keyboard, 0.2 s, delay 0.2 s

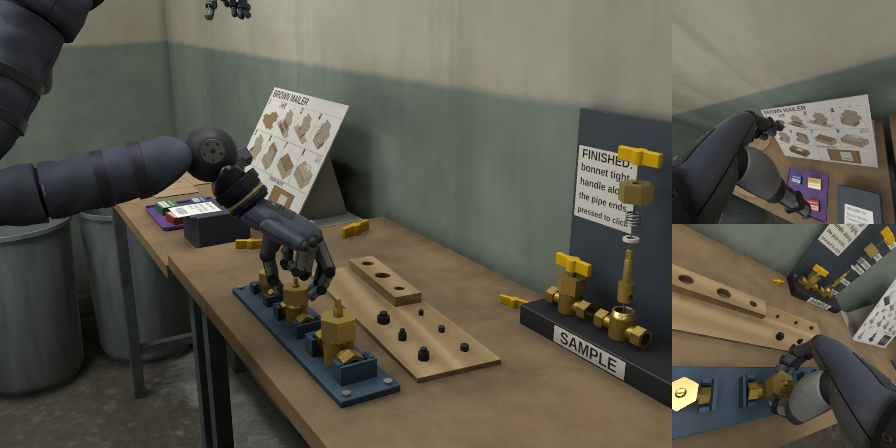R -64 383 929, 0 100 0, 100 0 -10, 30, tips 15 23 124, 24 68 125, 7 69 125, -10 43 56, -22 42 51. L -216 21 1492, 0 100 0, -48 0 -88, 96, tips 15 12 123, 21 -106 124, 4 -106 125, -13 -107 122, -28 -104 102. Base. Camera 448, -1 30 95, 100 3 0

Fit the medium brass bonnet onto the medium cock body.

R> z11 thumb 0 -2 0 index 0 5 0 middle 0 2 0 ring 0 0 3 little 0 -2 3
